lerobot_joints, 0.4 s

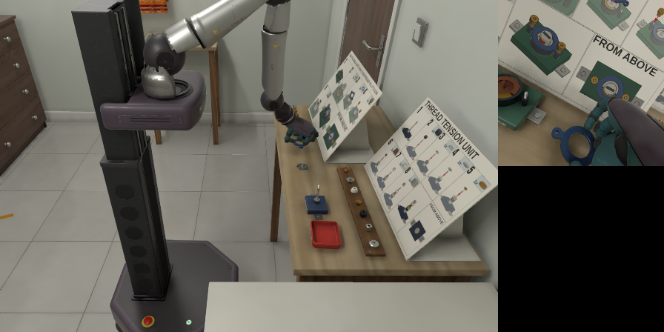R joints -12 61 8 116 9 -36 7, 484 170 843, 1 20 -98, 100 2 1, 29, tips 16 17 108, 16 77 108, 6 45 62, -10 43 56, -22 42 51. Torso joints 807. Base. Camera 306 -1030 1563, -1 82 -57, 100 1 1
{"j1.pos": -12.1, "j2.pos": 61.3, "j3.pos": 7.9, "j4.pos": 115.6, "j5.pos": 9.1, "j6.pos": -36.5, "j7.pos": 6.8, "grip.pos": 30, "thumb_x.pos": 16.2, "thumb_y.pos": 17.0, "thumb_z.pos": 107.5, "index_x.pos": 16.0, "index_y.pos": 77.1, "index_z.pos": 108.1, "middle_x.pos": 6.4, "middle_y.pos": 45.2, "middle_z.pos": 62.5, "ring_x.pos": -10.0, "ring_y.pos": 42.7, "ring_z.pos": 56.1, "little_x.pos": -22.0, "little_y.pos": 41.6, "little_z.pos": 51.0, "t1.pos": 806.6, "forward.pos": 0.0, "left.pos": 0.0, "turn_left.pos": 0.0}

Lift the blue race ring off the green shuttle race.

{"j1.pos": -11.3, "j2.pos": 65.7, "j3.pos": 8.0, "j4.pos": 113.6, "j5.pos": 7.5, "j6.pos": -38.6, "j7.pos": 7.3, "grip.pos": 14, "thumb_x.pos": 15.2, "thumb_y.pos": 23.0, "thumb_z.pos": 105.5, "index_x.pos": 17.0, "index_y.pos": 70.1, "index_z.pos": 106.1, "middle_x.pos": 6.4, "middle_y.pos": 45.3, "middle_z.pos": 62.8, "ring_x.pos": -10.1, "ring_y.pos": 42.5, "ring_z.pos": 56.1, "little_x.pos": -21.4, "little_y.pos": 41.7, "little_z.pos": 51.5, "t1.pos": 806.6, "forward.pos": -0.2, "left.pos": -0.1, "turn_left.pos": 0.0}
